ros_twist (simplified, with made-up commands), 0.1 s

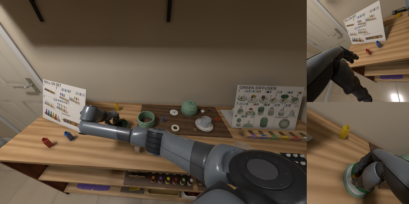R 662 9 60, 0 0 -100, 60 -80 0, 9, tips 17 33 123, 25 60 124, 6 58 124, -13 42 57. L 427 428 291, -1 1 -100, -100 0 1, 96, tips 17 13 122, 29 -106 123, 6 -107 125, -18 -107 121. Base. Head -25 38. Camera 129 -36 611, 71 -34 -62, -43 -90 0

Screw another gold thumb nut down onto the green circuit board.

right_twist: {linear: {x: 0.000, y: 0.000, z: 0.000}, angular: {x: 0.00, y: 0.00, z: 0.00}}
right_gripper: {position: 0.012}
right_thumb: {thumb_x: -0.002, thumb_y: -0.009, thumb_z: 0.000}
right_index: {index_x: 0.000, index_y: 0.034, index_z: 0.001}
right_middle: {middle_x: 0.000, middle_y: 0.032, middle_z: 0.003}
right_ring: {ring_x: 0.000, ring_y: 0.000, ring_z: 0.000}
left_twist: {linear: {x: 0.000, y: 0.000, z: 0.000}, angular: {x: 0.00, y: 0.00, z: 0.00}}
left_gripper: {position: 0.096}
left_thumb: {thumb_x: 0.000, thumb_y: 0.000, thumb_z: 0.000}
left_index: {index_x: 0.000, index_y: 0.000, index_z: 0.000}
left_middle: {middle_x: 0.000, middle_y: 0.000, middle_z: 0.000}
left_ring: {ring_x: 0.000, ring_y: 0.000, ring_z: 0.000}
cmd_vel: {linear: {x: 0.000, y: 0.000}, angular: {z: 0.00}}
head: {pan: 0.00, tilt: 0.00}
